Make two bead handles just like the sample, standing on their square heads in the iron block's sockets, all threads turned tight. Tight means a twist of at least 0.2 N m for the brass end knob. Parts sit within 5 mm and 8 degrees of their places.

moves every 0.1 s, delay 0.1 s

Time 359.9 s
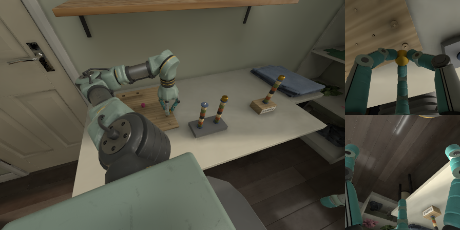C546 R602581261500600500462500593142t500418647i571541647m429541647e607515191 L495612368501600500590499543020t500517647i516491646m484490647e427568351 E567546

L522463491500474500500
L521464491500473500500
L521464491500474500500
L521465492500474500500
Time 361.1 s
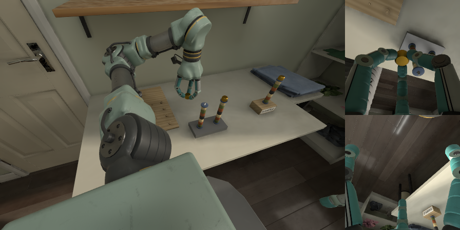C546 R602582261500600500462500593142t500418647i571541647m429541647e607515191 L517584360500600501531499595020t500517647i516491646m484490647e451552365 E567546

L541487485500474500500
L539490485500479499500m513510493
L534492487500481499500
L524495491500470499500
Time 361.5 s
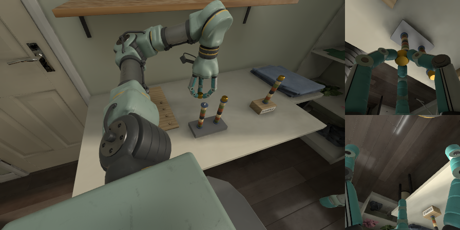C546 R601582261500600500462500593142t500418647i571541647m429541647e606515191 L529580357500600501506499600020t500517647i516491646m484491647e463544368 E567546

L513497495500455499500
L505497497499441499500
L501498498500433499500
L500498498500430499500
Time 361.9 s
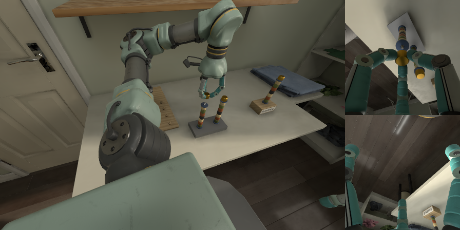C546 R601582261500600500462500593142t500418647i571541647m429541647e606515191 L534579355500600500455500589020t500517647i515491646m484491647e468542369 E567546

L499498498500429500500
L499498498500429500500e502499500
L499498499500429500500
L500498499500429499500
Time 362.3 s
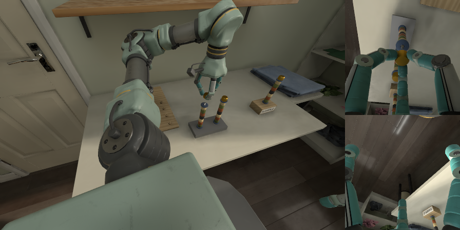C546 R601581261500600500462500593142t500418647i571541647m429541647e606515191 L534579355500600500407500536020t500517647i515491646m484491647e469543369 E567546

L500498499500432499500
L500498499500449499500
hold
hold
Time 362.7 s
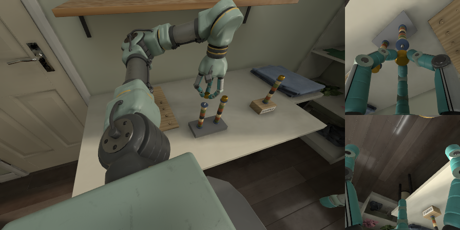C546 R601581261500600500462500593142t500418647i571541647m429541647e606515191 L534579355501600501402501481020t500517647i515491646m484491647e469543370 E567546

hold
hold
hold
L499507499
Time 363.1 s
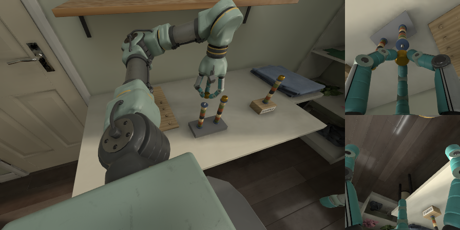C546 R601581261500600500462500593142t500418647i571541647m429541647e606515191 L534579355501600500404501474020t500517647i515491646m484491647e469543370 E567546

L498514499i488507494m514509492
L498520499
L499520499
L499518499
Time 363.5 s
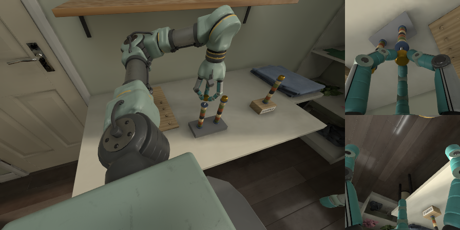C546 R601581261500600500462500593142t500418647i571541647m429541647e606515191 L534583355500600500403501474020t500517647i516491646m484491647e468545370 E567546

L499514498500503500500
L499509498500523500500
L500504498500545500500
L500501499500565500500
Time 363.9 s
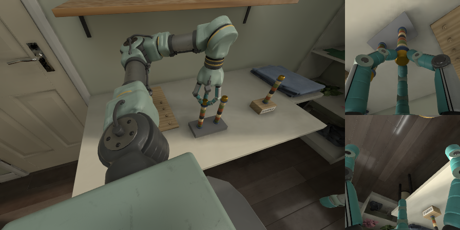C546 R601581261500600500462500593142t500418647i571541647m429541647e606515191 L533588355500600500401500483020t500517647i516491646m484491647e467547370 E567546

L500499499500575500500
L499499499500579501500
L499499499501580501500
L499499499501581500500
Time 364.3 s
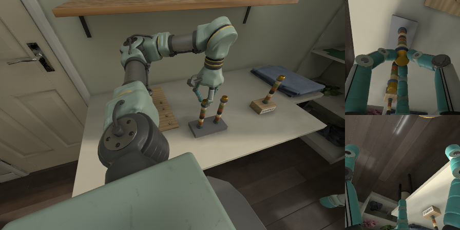C546 R601581261500600500462500593142t500418647i571541647m429541647e606515191 L534588355500600500416500555020t500517647i515490646m484491647e467546370 E567546

L499499499500581500500
L499499499500581500500i489508494m515508492
L499499499500581500500
L499499499501581500500e501495499
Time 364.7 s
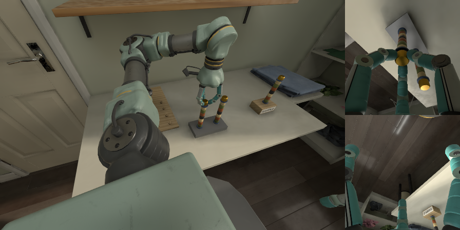C546 R601581261500600500462500593142t500418647i571541647m429541647e606515191 L534588355500600500495500600020t500517647i516491646m484491647e467546369 E567546

L499499498501581500500
L500499498501581500500
L500499498500581501500
L499499499500581501500
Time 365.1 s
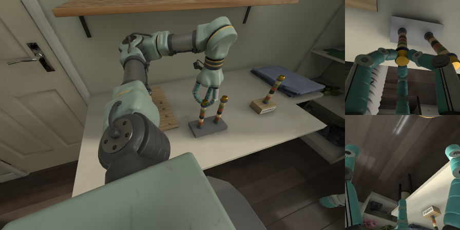C546 R601581261500600500462500593142t500418647i571541647m429541647e606515191 L534588355501600500571499571020t500517647i516491646m484491646e466545369 E567546

L499499499500581501500
L499499499500581500500
L499498499500581500500
L499498499500581500500
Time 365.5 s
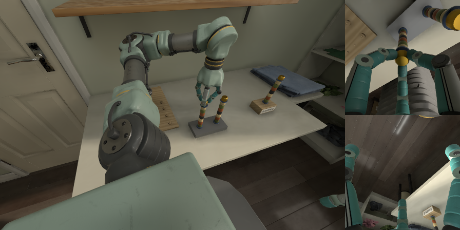C546 R601581261500600500462500593142t500418647i571541647m429541647e606515191 L534588355500600500600500506020t500517647i516491646m484491646e466545369 E567546

L499498499500581500500e500494499
L500499499500581500500
L500499499501581500500
L500499498500581500500
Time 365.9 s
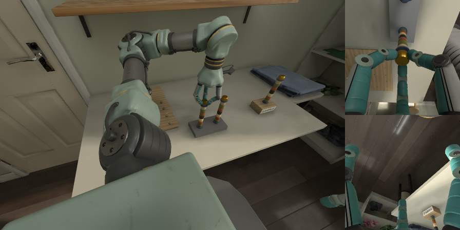C546 R601581261500600500462500593142t500418647i571541647m429541647e606514191 L534588355500600500563500423020t500517647i516491646m484491646e466543369 E567546

L499498499500581500500
L499498499500581500500
L499498499500581500500
L499498499500581500500
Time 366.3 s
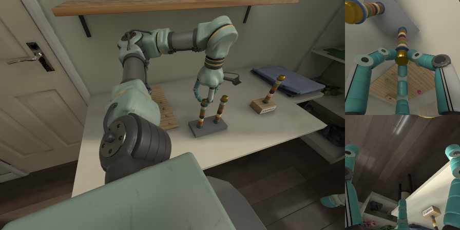C546 R601581261500600500462500593142t500418647i571541647m429541647e606514191 L534588355500600500495500400020t500517647i516491646m484491646e466543369 E567546

L500498499501577500500
L500498499501557500500
L500498498501535500500
Lm514509493
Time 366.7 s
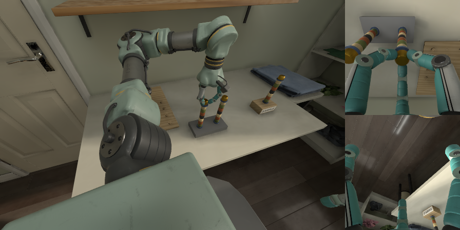C546 R601581261500600500462500593142t500418647i571541647m429541647e606514191 L534588355500600500430500429020t500517647i516491646m484491646e466542369 E567546

L499498498500506500500
hold
hold
hold
L500499499t500491496i491506495m511507494
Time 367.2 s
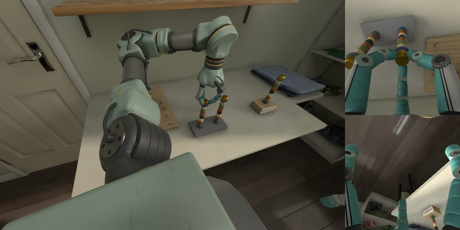C546 R601581261500600500462500593142t500418647i571541647m429541647e606514191 L534588355500600500424500435020t500517647i516491646m484491647e466542369 E567546

L500500499500496500500t500497499i497502499m504503499
L500500499500477500500t500501500i501500500m499500500
L500500499500455500500t500502500i502499500m498499500e503497500
L499500499500436500500t500503500i502498500m497499500
L499499499500426500500t500504500i503498500m496498500
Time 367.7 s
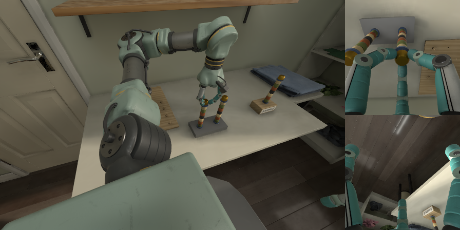C546 R601581261500600500462500593142t500418647i571541647m429541647e606514191 L534588355500600500436500424023t500519647i518490646m483490647e466542369 E567546

L499498498500422499500t500505500i504497500
L499498498500420499500i502499500
L499498499500420499500
L500498499500420500500
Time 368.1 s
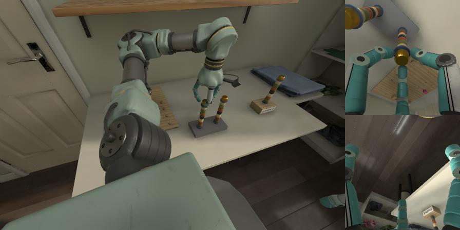C546 R601581261500600500462500593142t500418647i571541647m429541647e606515191 L534589355500600500518500402033t500524647i521488646m479488647e466543369 E567546

L500498499500420500500
L500498499500420500500
L499499498500420500500
L499499498500420500500e501499500
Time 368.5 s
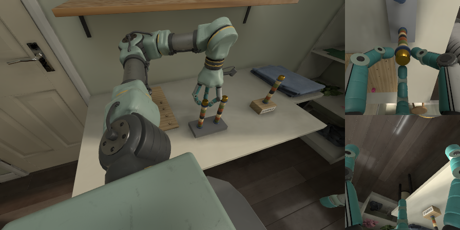C546 R601581261500600500462500593142t500418647i571541647m429541647e606515191 L534589355500600500584500446033t500525647i521488646m479488647e466544369 E567546

L499499499500420500500
L499498499500419500500
L500498499500419500500
L500498499500419500500
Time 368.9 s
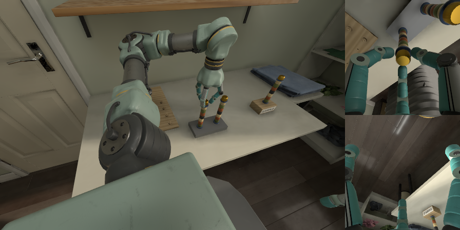C546 R601581261500600500462500593142t500418647i571541647m429541647e606515191 L534589355500600500597500526033t500525647i521488646m479488647e466544369 E567546

L500498499501420500500
L499498499501420500500
L499499498500420500500
L499499498500420499500
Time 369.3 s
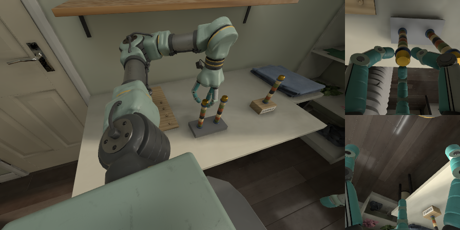C546 R601581261500600500462500593142t500418647i571541647m429541647e606515191 L534589355500600500555500584033t500525647i521488646m479488647e467545369 E567546

L500499498500420499500
L500498499500420500500
L500498499500420500500e502498500
L499498499500420500500
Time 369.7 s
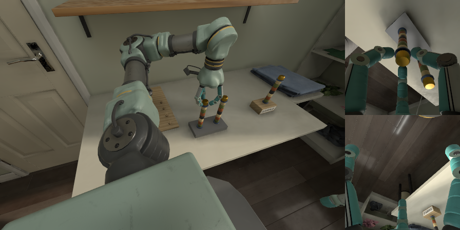C546 R601581261500600500462500593142t500418647i571541647m429541647e606515191 L534589355500600500466500594033t500525647i521488646m479488647e467546370 E567546

L499498499500420500500
L499498498500420500500t500495499i497502500m505503499
L499499499500420500500t500494499i492504500m506503499
L500499499500427500500t500495500i496502501
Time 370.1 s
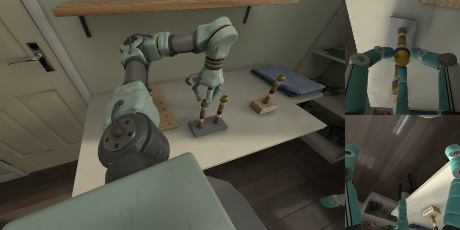C546 R601581261500600500462500593142t500418647i571541647m429541647e606515191 L534588355500600500412500548031t500524647i521488646m479488647e467546370 E567546

L500499499500466499500t500496500i496502500m504502500
L500498498500511500500t500499500i497501499m502502499
L499499498500549500500t500495497i491504495m507506496
L499499498500569500500t500491495i486507492m512508493
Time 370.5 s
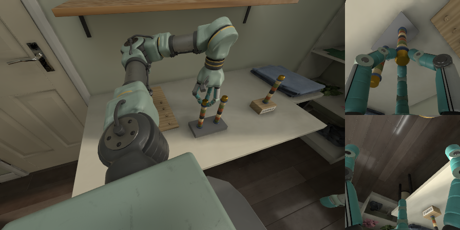C546 R601581261500600500462500593142t500418647i571541647m429541647e606515191 L534589355500600500400500500023t500519647i517490647m484490647e467547370 E567546

L499499499500577500500t500490495i487508493m513507493
L499498499500580500500m514506493
L499498499500581500500e500494499
L500498499500581500500
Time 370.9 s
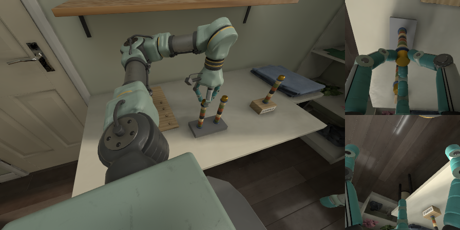C546 R601581261500600500462500593142t500418647i571541647m429541647e606515191 L534589355500600500426500567020t500518646i515490646m484492646e467547370 E567546

L500498499501581500500i489509494
L500498498501581500500
L499498498501581500500
L499497498500581500500
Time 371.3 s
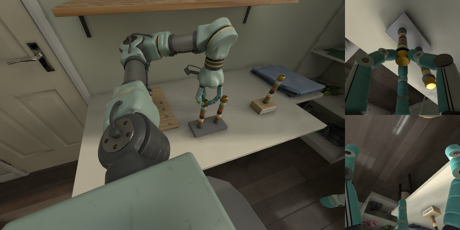C546 R601581261500600500462500593142t500418647i571541647m429541647e606515191 L534589355500600500500500600020t500518646i515491646m484492646e467545369 E567546

L499498499500581500500
L499498499500581500500
L499498499500581500500
L499497499501581500500
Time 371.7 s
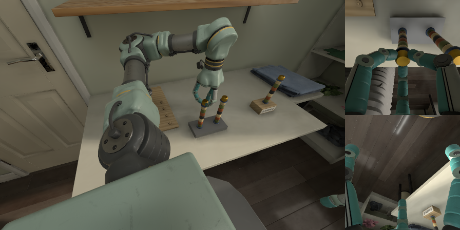C546 R601581261500600500462500593142t500418647i571541647m429541647e606515191 L534589355500600500574500567020t500518646i515491646m484491646e466545369 E567546

L499497499501581500500
L500497499501581500500e501493499
L500498498500581500500
L500497498500581500500
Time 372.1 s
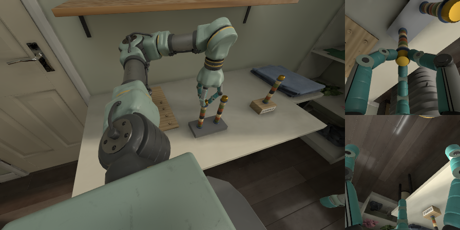C546 R601581261500600500462500593142t500418647i571541647m429541647e606515191 L534589355500600500600500490020t500518646i515491646m484492646e466545369 E567546

L499498498500580500500
L499498499500581500500
L499498499501581500500
L499498499501581500500m514505494
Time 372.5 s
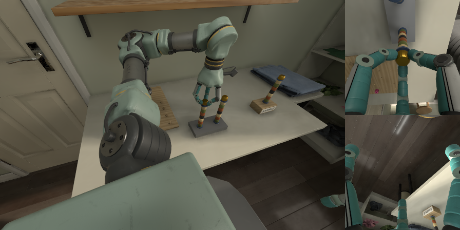C546 R601581261500600500462500593142t500418647i571541647m429541647e606514191 L534588355500600500560500420020t500518646i515491646m484491646e466543369 E567546

L499498499501581500500
L499498499500581501500
L500498499500581501500
L500497498500577501500
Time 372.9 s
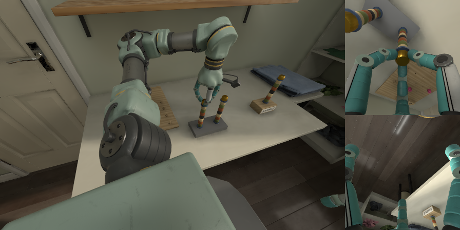C546 R601581261500600500462500593142t500418647i571541647m429541647e606514191 L534588355500600500470500405020t500518646i516491646m485491646e466543369 E567546

L500497498500558500500
hold
hold
hold
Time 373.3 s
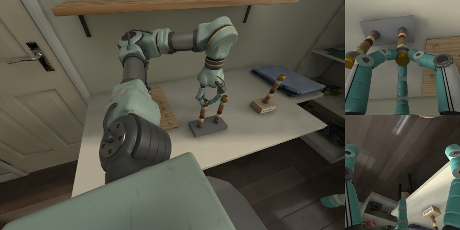C546 R601581261500600500462500593142t500418647i571541647m429541647e606514191 L534588355500600500422500437020t500518646i516491646m485491646e466542369 E567546

L499498499
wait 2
Lt500493497i491507495m510505495
Lt500498499i497502499m503502499
Lt500501500i501500500m499500500
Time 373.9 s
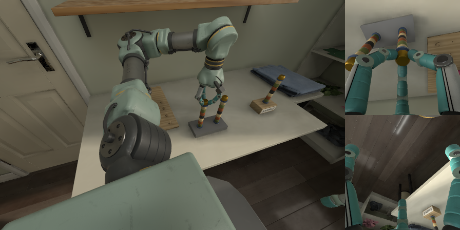C546 R601581261500600500462500593142t500418647i571541647m429541647e606514191 L534588355500600500421500439020t500518646i516491646m485491646e466542369 E567546

Lt500502500i502499500m498499500
Lt500503500i503498500m498498500
Lm498498500
Lt500501500i502499500m498498500
Lt500501500i502499500m498499500
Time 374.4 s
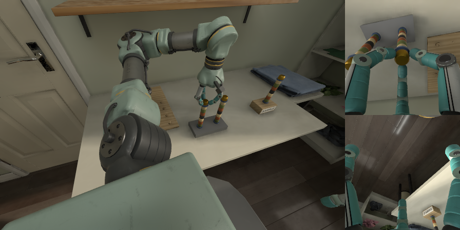C546 R601581261500600500462500593142t500418647i571541647m429541647e606514191 L534588355500600500421500439028t500522646i519489647m481489647e466542369 E567546

L499499499500497500500t500501500m498499500
L499499498500477500500i501499500e501497500
L499499498500455500500t500501501
L499498498500435500500
L500498499500425500500
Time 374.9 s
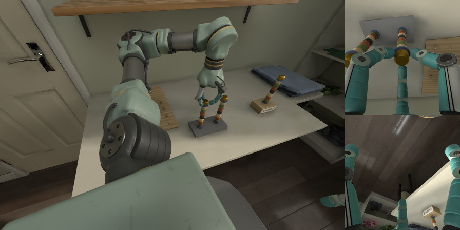C546 R601581261500600500462500593142t500418647i571541647m429541647e606515191 L534589355500600500438500421031t500524647i521488647m479488647e466543369 E567546

L500498499500421500500
L500498499500420500500
L499499499501420500500
L499499499501419500500
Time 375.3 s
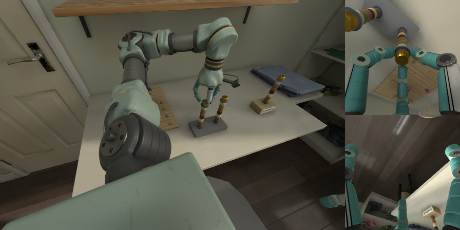C546 R601581261500600500462500593142t500418647i571541647m429541647e606515191 L534589355500600500504500400032t500524647i521488647m479488647e466543369 E567546

L499499499500419499500e500501500
L499498498500419499500
L499498498500419499500
L499498498500419500500
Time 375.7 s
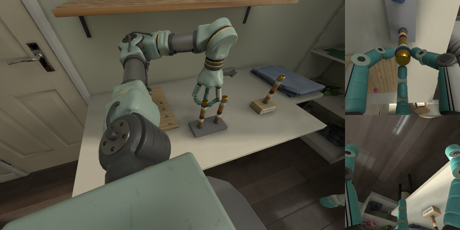C546 R601581261500600500462500593142t500418647i571541647m429541647e606515191 L534589355500600500576500436032t500524647i521488647m479488647e466544369 E567546

L499499499500419500500
L500498499500420500500
L500499499500420500500
L500498499500420500500
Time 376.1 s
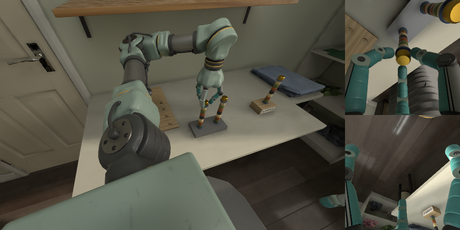C546 R601582261500600500462500593142t500418647i571541647m429541647e606515191 L534589355500600500599500513032t500524647i521488647m479488647e466545369 E567546

L500498499500419500500
L499498498500419500500e502500500
L499498498500419500500
L499498498500419500500
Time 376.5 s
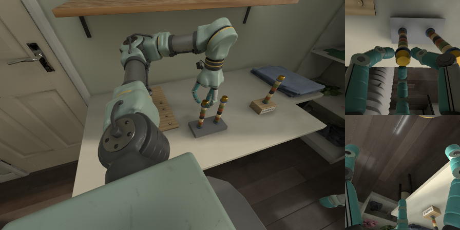C546 R601582261500600500462500593142t500418647i571541647m429541647e607515191 L534589355500600500557500582032t500524647i521488647m479488647e467546369 E567546

L500499499500419500500
L500499499500419500500
L500499499500419500500
L499498499500419500500
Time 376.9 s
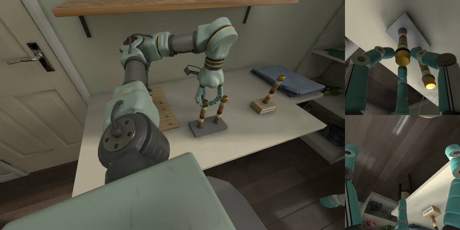C546 R601581261500600500462500593142t500418647i571541647m429541647e606515191 L534589355500600500477500597032t500524647i521488647m479488647e467546370 E567546

L499498499500419500500e502500500
L499498499500420500500t500495500i496502500m504502500
L500498499500420500500t500494500m504503500
L500499498500427500500t500494500i496503500m504503500
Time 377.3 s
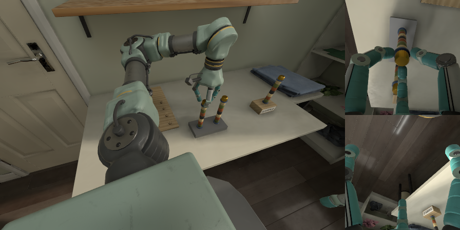C546 R601581261500600500462500593142t500418647i571541647m429541647e606515191 L534589355500600500408500539028t500521647i519489647m481489647e467547370 E567546

L500499498500465500500t500495500i496503500m505503500
L499499498500511500500t500497499i497502499m503502499
L499498499501549500500t500494497i491503496m508505496
L499499499501569500500t500490494i486506492m513507492
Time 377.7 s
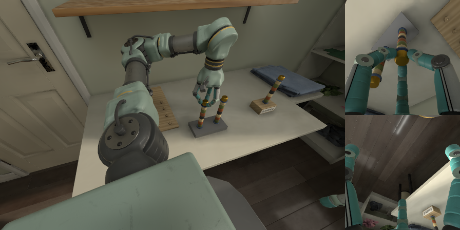C546 R601581261500600500462500593142t500418647i571541647m429541647e606515191 L534589355500600500400500507022t500518647i517491647m483490647e467547370 E567546

L499498499500577500500t500489494i486507492m515507492
L500498499500580500500t500490495
L500498498500581500500e500494499
L500498498500581500500
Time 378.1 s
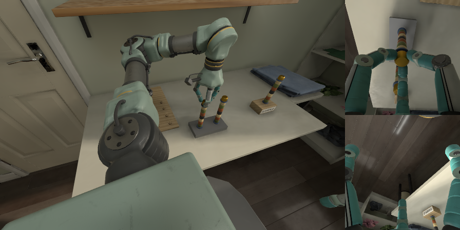C546 R601581261500600500462500593142t500418647i571541647m429541647e606515191 L534589355500600500433500575020t500516646i516491646m483491646e467547369 E567546

L499497498500581500500
L499498499500581500500
L499498499500581500500
L499498499501581500500
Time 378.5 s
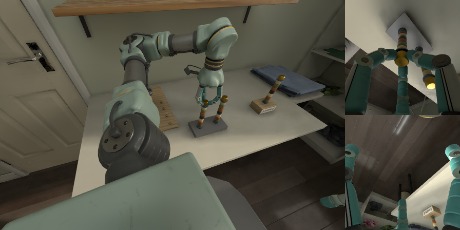C546 R601581261500600500462500593142t500418647i571541647m429541647e606514191 L534589355500600500500500600020t500516646i516491646m483491646e467545369 E567546

L499497498501581500500
L499497498501581500500
L500497498500581500500
L500498499500581500500
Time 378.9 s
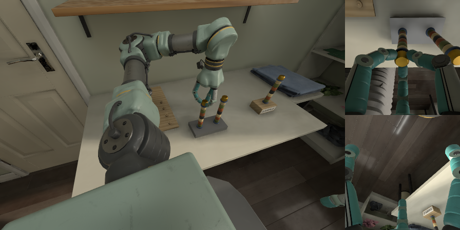C546 R601581261500600500462500593142t500418647i571541647m429541647e606514191 L534589355500600500574500567020t500516646i516491646m483491646e466545369 E567546

L500498499500581500500m516506493e500496500
L499498499500581500500
L499498499501581500500
L499498499501581500500
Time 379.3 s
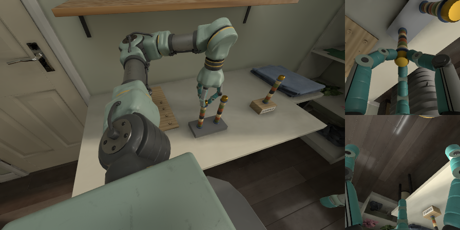C546 R601581261500600500462500593142t500418647i571541647m429541647e606515191 L534589355500600500598500479020t500516646i516491646m483491647e466544369 E567546

L499498499500581500500
L499498499500581500500
L499498498500581500500
L499497498500581500500t500491496m516506492e501494499
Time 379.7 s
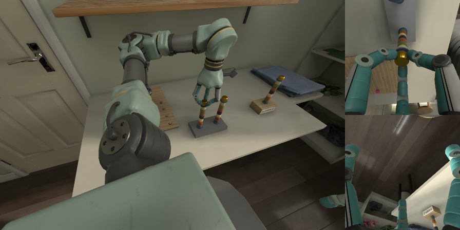C546 R601582261500600500462500593142t500418647i571541647m429541647e606515191 L534589355500600500559500419020t500516646i516491646m483491647e466544369 E567546

L500497498500581500500
L500497499500581500500
L500498499501581500500
L499498499501577500500
